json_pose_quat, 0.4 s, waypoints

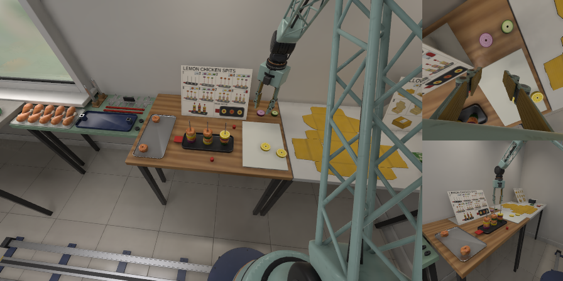R 846 8 142, -2 1 -100, -59 -81 0, 61. Camera 55 218 787, 62 7 -78, 11 -99 0
{"arm": {"position": [0.846, 0.008, 0.142], "rotation": [0.003, -0.951, 0.309, 0.010], "gripper": 0.061}}

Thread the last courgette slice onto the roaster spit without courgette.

{"arm": {"position": [0.947, -0.105, 0.075], "rotation": [-0.001, -0.951, 0.310, 0.000]}}
